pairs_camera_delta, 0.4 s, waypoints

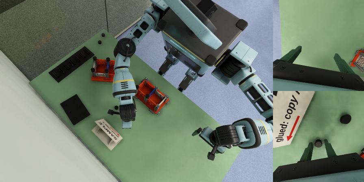R -60 177 1024, -8 39 92, -4 -92 39, 38. L 335 255 877, -8 40 91, -74 -64 21, 110. Base. Camera 1028, 8 -40 -91

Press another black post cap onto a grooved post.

R: position x=-1 y=+0 z=-1 rotation rx=-0.5 ry=+0.2 rz=-0.1 grip=-38 | base forward=+0 left=+0 turn_left=+0.0
